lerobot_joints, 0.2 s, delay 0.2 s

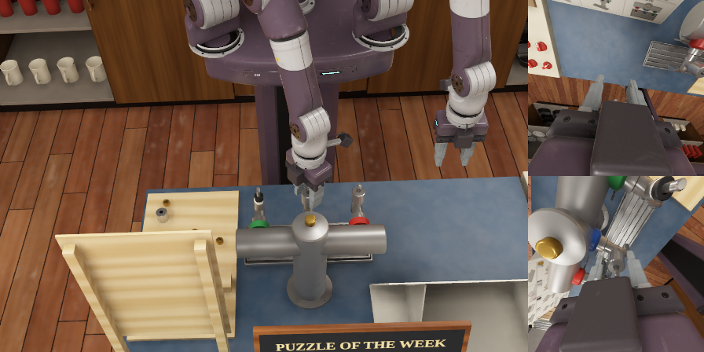R joints -32 32 34 91 -1 23 84, 384 10 245, 0 -1 -100, -78 -62 1, 39. L joints 23 15 30 111 -1 23 -23, 352 316 317, -1 0 -100, -1 -100 0, 44. Torso joints 843. Base. Camera 1235 -33 1326, -64 -4 -76, 0 100 -5
{"right_j1.pos": -31.8, "right_j2.pos": 32.0, "right_j3.pos": 33.8, "right_j4.pos": 91.4, "right_j5.pos": -1.4, "right_j6.pos": 23.2, "right_j7.pos": 84.5, "right_grip.pos": 42, "left_j1.pos": 23.2, "left_j2.pos": 15.2, "left_j3.pos": 30.3, "left_j4.pos": 111.2, "left_j5.pos": -0.6, "left_j6.pos": 23.5, "left_j7.pos": -23.4, "left_grip.pos": 47, "t1.pos": 843.5, "forward.pos": 0.0, "left.pos": 0.0, "turn_left.pos": 0.0}

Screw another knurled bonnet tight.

{"right_j1.pos": -31.6, "right_j2.pos": 32.0, "right_j3.pos": 33.7, "right_j4.pos": 91.5, "right_j5.pos": -0.8, "right_j6.pos": 23.3, "right_j7.pos": 57.0, "right_grip.pos": 0, "left_j1.pos": 23.2, "left_j2.pos": 15.2, "left_j3.pos": 30.3, "left_j4.pos": 111.2, "left_j5.pos": -0.6, "left_j6.pos": 23.5, "left_j7.pos": -23.4, "left_grip.pos": 47, "t1.pos": 843.5, "forward.pos": 0.1, "left.pos": 0.1, "turn_left.pos": 0.0}
